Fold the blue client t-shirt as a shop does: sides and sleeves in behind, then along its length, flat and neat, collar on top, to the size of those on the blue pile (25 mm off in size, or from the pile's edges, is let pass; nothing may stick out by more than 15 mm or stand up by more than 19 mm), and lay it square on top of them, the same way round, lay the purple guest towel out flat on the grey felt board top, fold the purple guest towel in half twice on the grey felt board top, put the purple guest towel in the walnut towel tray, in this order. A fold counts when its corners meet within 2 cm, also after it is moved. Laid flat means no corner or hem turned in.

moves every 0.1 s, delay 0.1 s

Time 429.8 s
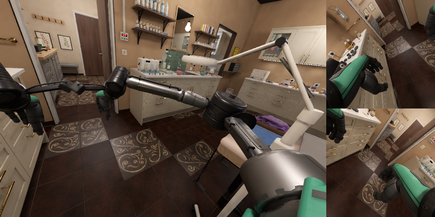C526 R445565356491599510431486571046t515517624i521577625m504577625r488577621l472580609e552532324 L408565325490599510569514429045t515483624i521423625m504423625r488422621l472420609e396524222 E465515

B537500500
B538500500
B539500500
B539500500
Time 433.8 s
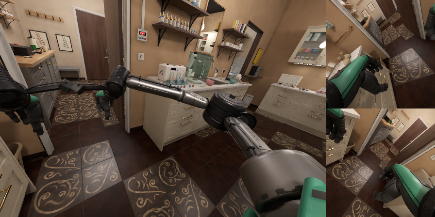C526 R445565356491599510431486571046t515517624i521577625m504577625r488577621l472580609e552532324 L408565325490599510569514429045t515483624i521423625m504423625r488422621l472420609e396524222 E465515

B531500500
B531500500
B530500500
B529500500
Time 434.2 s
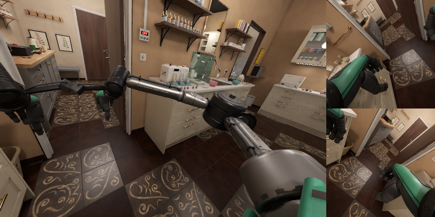C526 R445565356491599510431486571046t515517624i521577625m504577625r488577621l472580609e552532324 L408565325490599510569514429045t515483624i521423625m504423625r488422621l472420609e396524222 E465515

B528500500
B528500500
B527500500
B526500500
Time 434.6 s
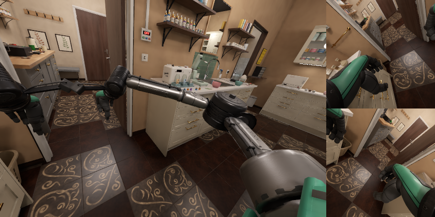C526 R445565356491599510431486571046t515517624i521577625m504577625r488577621l472580609e552532324 L408565325490599510569514429045t515483624i521423625m504423625r488422621l472420609e396524223 E465515

B524500500
B523500500
B522500500
B522500500
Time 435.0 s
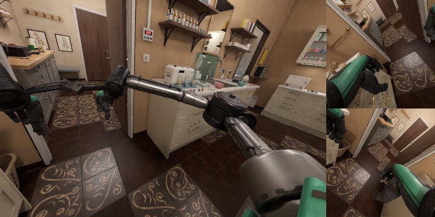C526 R445565356491599510431486571046t515517624i521577625m504577625r488577621l472580609e552532324 L408565325490599510569514429045t515483624i521423625m504423625r488422621l472420609e396524223 E465515

B521500500
B520500500
B518500500
B517500500
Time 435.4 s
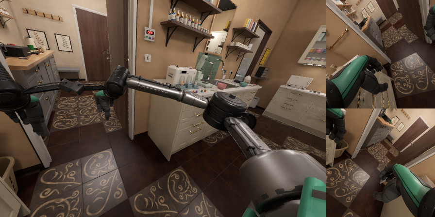C526 R445565356491599510431486571046t515517624i521577625m504577625r488577621l472580609e552532324 L408565325490599510569514429045t515483624i521423625m504423625r488422621l472420609e396524223 E465515

B516500500
B515500500
B514500500
B513500500
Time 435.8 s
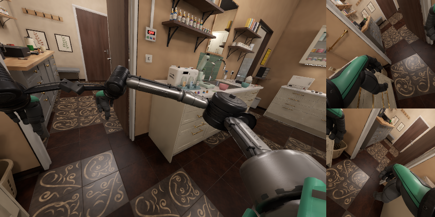C526 R445565356491599510431486571046t515517624i521577625m504577625r488577621l472580609e552532325 L408565325490599510569514429045t515483624i521423625m504423625r488422621l472420609e396524223 E465515

B512500500
B510500500
B509500500
B508500500
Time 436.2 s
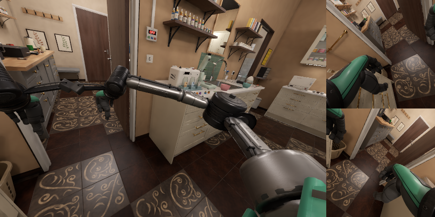C526 R445565356491599510431486571046t515517624i521577625m504577625r488577621l472580609e552532325 L408565325490599510569514429045t515483624i521423625m504423625r488422621l472420609e396524223 E465515

B507500500
B506500500
B505500500
B504500500
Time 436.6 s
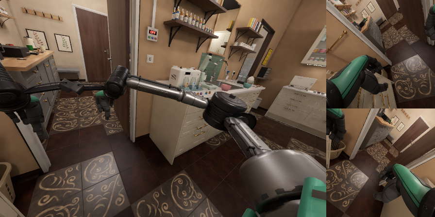C526 R445565356491599510431486571046t515517624i521577625m504577625r488577621l472580609e551532325 L408565325490599510569514429045t515483624i521423625m504423625r488422621l472420609e396524223 E465515

hold
hold
hold
hold
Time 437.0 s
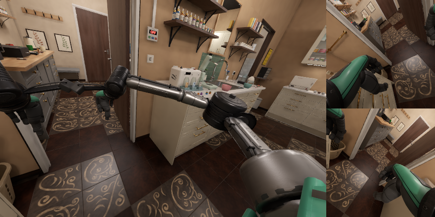C526 R445565356491599510431486571046t515517624i521577625m504577625r488577621l472580609e551532325 L408565325490599510569514429045t515483624i521423625m504423625r488422621l472420609e395524224 E465515

E513505
E539517
E574532
E606545
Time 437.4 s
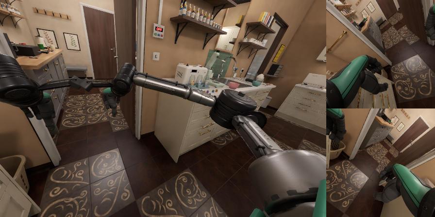C529 R455564360491599511437486576046t515517624i521577625m504577625r488577621l472580609e559531321 L416564332491599510563514423045t515483624i521423625m504423625r488422621l472420609e395523232 E470517

E626553
E630555
E616549
E586537
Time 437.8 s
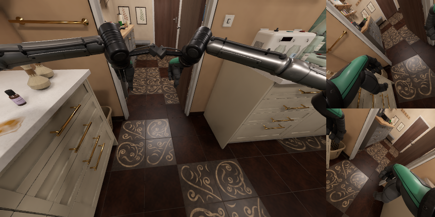C543 R523559368498599514481486597046t515517624i521577625m504577625r488577621l472580609e596526285 L475559362497599513519514403045t515483624i521423625m504423625r488422621l472420609e410518283 E499529

hold
hold
hold
hold
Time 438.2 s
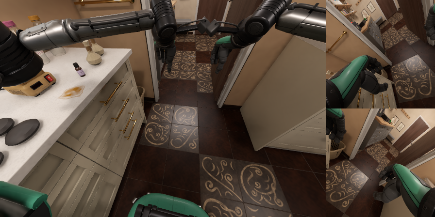C548 R553557360501599514503486599046t515517624i521577625m504577625r488577621l472580609e606525263 L505557365500599514497514401045t515483624i521423625m504423625r488422621l472420609e424517303 E512535

hold
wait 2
B501499498
B506493488
B513483472
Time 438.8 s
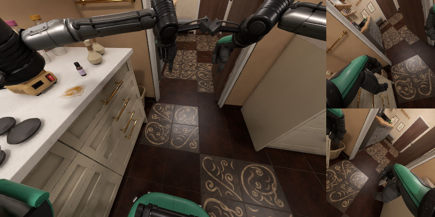C548 R553557360501599514503486599046t515517624i521577625m504577625r488577621l472580609e606525263 L506557365500599514497514401045t515483624i521423625m504423625r488422621l472420609e424517303 E512535

B520472456
B524464444
B528458436
B529457433
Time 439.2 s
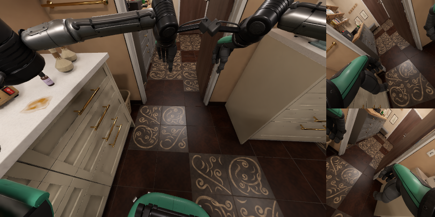C549 R553558360501599514503486599046t515517624i521577625m504577625r488577621l472580609e602524264 L506558365500599514497514401045t515483624i521423625m504423625r488422621l472420609e420517300 E512535

B528458434
B525462440
B522468450
B517477463
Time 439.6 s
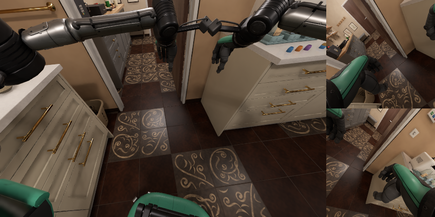C549 R553558360500599514503486599046t515517624i521577625m504577625r488577621l472580609e602524264 L506558365500599514497514401045t515483624i521423625m504423625r488422621l472420609e420517301 E512535

B509487479
B503496491
B503501492
B506503484
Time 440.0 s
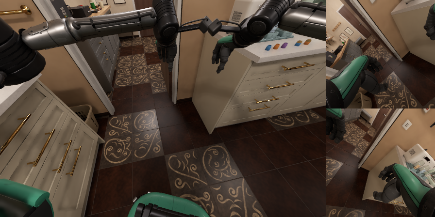C548 R553557360500599514503486599046t515517624i521577625m504577625r488577621l472580609e606525263 L506557365500599514497514401045t515483625i521423625m504423625r488422621l472420609e424517303 E512535

B510502474
B514502465
B518502456
B521503448
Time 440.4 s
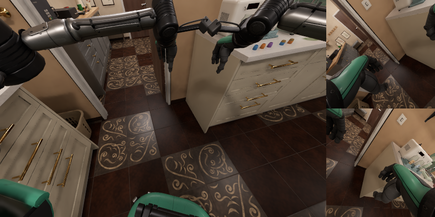C548 R553557360501599514503486599046t515517624i521577625m504577625r488577621l472580609e605525264 L506557365500599514497514401045t515483624i521423625m504423625r488422621l472420609e422517301 E512535

B523503441
B525503435
B527503429
B529504424
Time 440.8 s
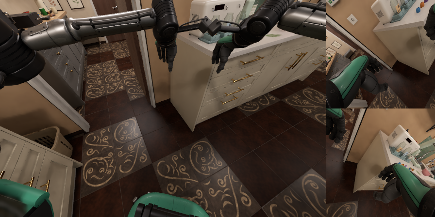C548 R553557360501599514503486599046t515517624i521577625m504577625r488577621l472580609e605525264 L506557365500599514497514401045t515483624i521423625m504423625r488422621l472420609e422517300 E512535

B531504420
B532504418
B533504416
B533504414
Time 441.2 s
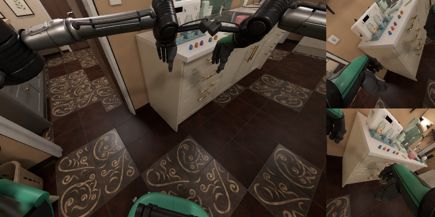C548 R553557360501599514503486599046t515517624i521577625m504577625r488577621l472580609e604525264 L506557365500599514497514401045t515483624i521423625m504423625r488422621l472420609e422517299 E512535

B533504414
B533503416
B532503418
B531504421
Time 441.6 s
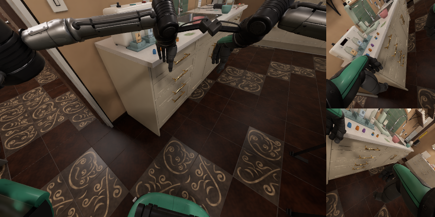C548 R553557360501599514503486599046t515517624i521577625m504577625r488577621l472580609e604525264 L506557365500599514497514401045t515483624i521423625m504423625r488422621l472420609e421517299 E512535

B529504425
B527504430
B525503436
B522503442
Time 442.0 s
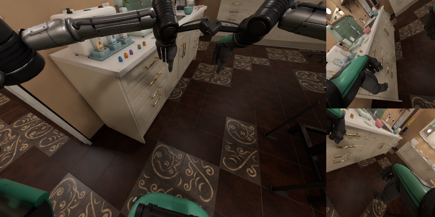C549 R553557360501599514503486599046t515517624i521577625m504577625r488577621l472580609e605525264 L506557365500599514497514401045t515483625i521423625m504423625r488422621l472420609e422517300 E512535

B519503450
B516503458
B513502466
B510501475
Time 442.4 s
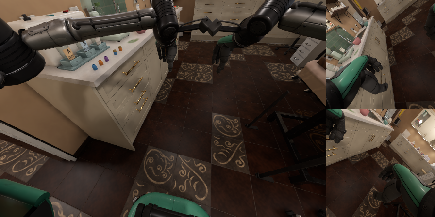C548 R553557360501599514503486599046t515517624i521577625m504577625r488577621l472580609e605525263 L506557365500599514497514401045t515483624i521423625m504423625r488422621l472420609e423517301 E512535

B506501485
B503501494
hold
B503500500
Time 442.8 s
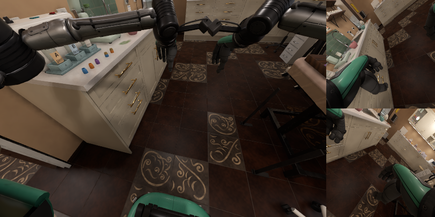C549 R553557360501599514503486599046t515517624i521577625m504577625r488577621l472580609e606525263 L506557365500599514497514401045t515483624i521423625m504423625r488422621l472420609e424517303 E512535

B505500499
B508500499
B510500499
B513500498
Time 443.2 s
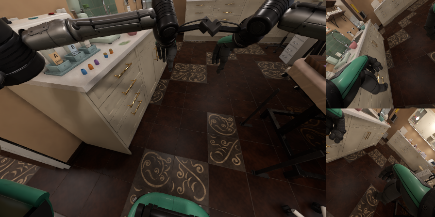C548 R553557360501599514503486599046t515517624i521577625m504577625r488577621l472580609e606525262 L506557365500599514497514401045t515483624i521423625m504423625r488422621l472420609e424517303 E512535

B514500498
B516500498
B518500498
B521500497
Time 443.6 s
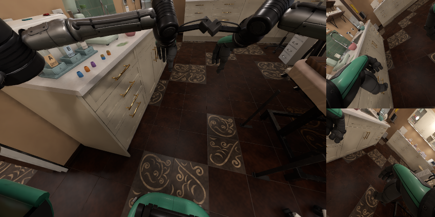C548 R553557360501599514503486599046t515517624i521577625m504577625r488577621l472580609e606525262 L506557365500599514497514401045t515483624i521423625m504423625r488422621l472420609e424517302 E512535

B523499497
B525499497
B526500497
B527500496
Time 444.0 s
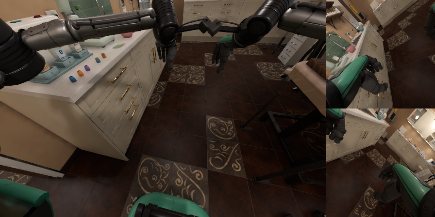C548 R553557360501599514503486599046t515517624i521577625m504577625r488577621l472580609e606525262 L506557365500599514497514401045t515483624i521423625m504423625r488422621l472420609e424517302 E512535

B529500496
B531500496
B533500496
B534500496
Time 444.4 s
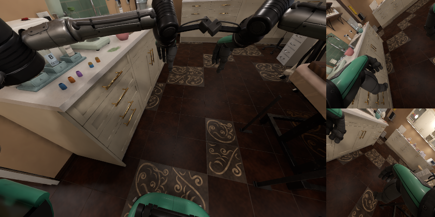C548 R553557360501599514503486599046t515517624i521577625m504577625r488577621l472580609e606525262 L506557365500599514497514401045t515483624i521423625m504423625r488422621l472420609e424517302 E512535

B535500496
B536500495
B537500495
B538500495
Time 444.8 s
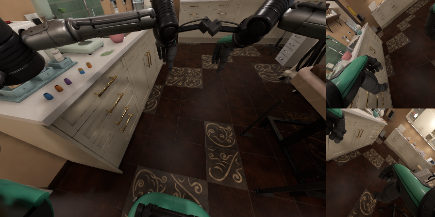C548 R553557360501599514503486599046t515517624i521577625m504577625r488577621l472580609e606525261 L506557365500599514497514401045t515483625i521423625m504423625r488422621l472420609e424517301 E512535

B539500495
B539499495
B540499495
B540500495
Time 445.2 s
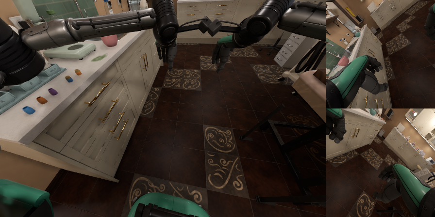C549 R553557360501599514503486599046t515517624i521577625m504577625r488577621l472580609e606525261 L506557365500599514497514401045t515483624i521423625m504423625r488422621l472420609e424517301 E512535

B540500495
B540500495
B541500495
B541500495
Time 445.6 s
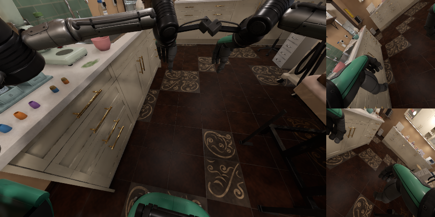C548 R553557360501599514503486599046t515517624i521577625m504577625r488577621l472580609e606525261 L506557365500599514497514401045t515483624i521423625m504423625r488422621l472420609e424517301 E512535

B540500495
B539499495
B539500495
B539500495
